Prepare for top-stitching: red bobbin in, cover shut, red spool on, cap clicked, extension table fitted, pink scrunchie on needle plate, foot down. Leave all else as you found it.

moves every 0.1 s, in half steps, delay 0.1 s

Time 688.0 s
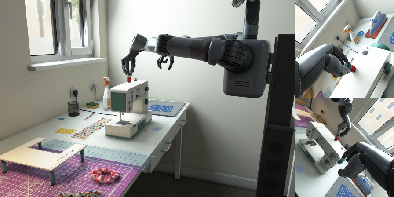C514 R530544654482598500402482498039t517519624i526574625m506575625r487540567e652497656 L471548632500600500572500431023t517473624i525434625m506433625r487459560e521505530

Lr500501505
Lr500501504
Lm500501500
hold
hold
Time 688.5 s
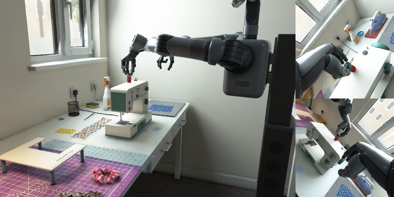C514 R530544654482598500402482498039t517519624i526574625m506575625r487540567e652497656 L471548632500600500572500431026t517475624i525432625m506432625r487460566e521505530

L500496500
L500490500
L500480500
L500472500
L500468500
L500468500
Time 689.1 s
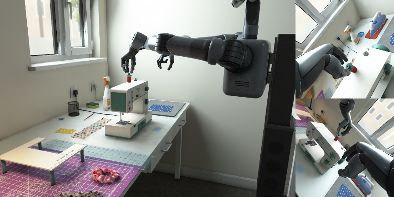C514 R530544654482598500402482498039t517519624i526574625m506575625r487540567e652497656 L471543632500600500572500431026t517475624i525432625m506432625r487460566e522502531

L500474498
L500480498
hold
L500496500
hold
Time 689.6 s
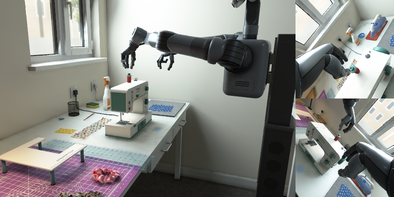C514 R530544654482598500402482498039t517519624i526574625m506575625r487540567e652497656 L471538631500600500572500431026t517475624i525432625m506432625r487460566e523501531

hold
Lt500501500i500498501m500499500
Lt500509501i501488502m500493501r500501505
Lt500522502i502475502m500481502r500499524
Lt500531499i503471499m500474502r499473549
Lt500528496i502475496m500472499r495439547
Lm500478497r495440527
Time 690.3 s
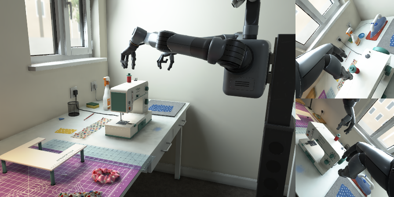C514 R530544654482598500402482498039t517519624i526574625m506575625r487540567e652497656 L471538631500600500572500431077t517500625i528404626m506410627r487448607e523501531

Lr497465506
Lr499486498
Lm500499500r499492499
hold
hold
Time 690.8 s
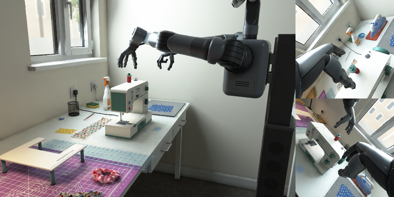C514 R530544654482598500402482498039t517519624i526574625m506575625r487540567e652497656 L471538631500600500572500431096t516512622i529394624m506393625r482394621e523501531

hold
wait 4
L496502487t500496502i500503501m500501500r500501500
L490504472500498500500t500489502i499509501m500507500r501507500
L480508451498496498500m500512500r501512500e476494454
L473514434498494498500i499505500
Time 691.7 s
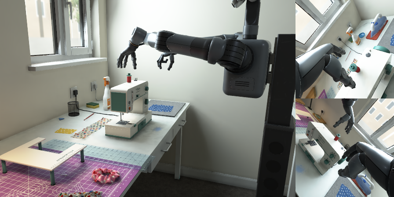C514 R530544654482598500402482498039t517519624i526574625m506575625r487540567e652497656 L469538628500600500573500432090t517505624i528401625m506397625r482398621e519500525

L467518417498494498500i500503500m500505500r500504500
L464524406498494498500t500497500i500503500m500499500r500501500
L461528402499492496500t500501500i500501500m500501500
L463532402499492496500t500501500m500501500e481506417
L463536402499492496500m500501500e486504421
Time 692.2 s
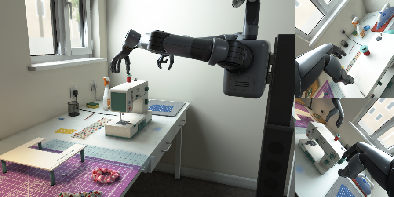C514 R530544654482598500402482498039t517519624i526574625m506575625r487540567e652497656 L460544604502600499577497437079t517501624i528405625m506404625r483404621e512502503

L465538404497492495500
L465540404497492495500
L465540404498492498500
L464544406498492498500
L464546406497492495500e506510444
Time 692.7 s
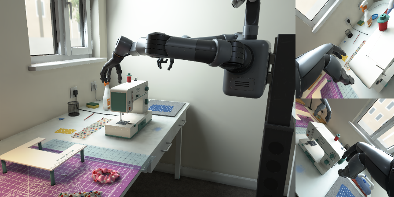C514 R530544654482598500402482498039t517519624i526574625m506575625r487540567e652497656 L451555578505600497582494443080t516502624i528405625m506405625r483404621e511506483

L464546406499492496500e507504448
L466546409498492498500
L468548409498492498500
L466550409499492496500
L464552406497492495500
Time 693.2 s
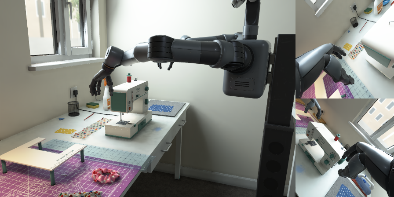C514 R530544654482598500402482498039t517519624i526574625m506575625r487540567e652497656 L442568553508600496586491449080t517502624i528405625m506405625r483404621e514509470

L464552408496492497500
L466552411498492498500
L468552409498492498500e509510475
L468552409498492498500e506506483
L466552411498492498500e504514488
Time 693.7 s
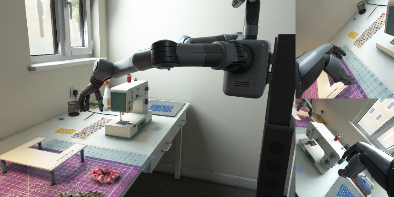C514 R530544654482598500402482498039t517519624i526574625m506575625r487540567e652497656 L432582528511599495589488456080t517502624i528405625m506405625r483404621e516512463

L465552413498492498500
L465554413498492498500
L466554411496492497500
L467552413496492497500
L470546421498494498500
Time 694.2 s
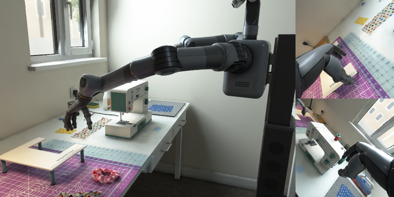C514 R530544654482598500402482498039t517519624i526574625m506575625r487540567e652497656 L423597503514599494592485463080t517502624i528405625m506405625r483404621e517519462

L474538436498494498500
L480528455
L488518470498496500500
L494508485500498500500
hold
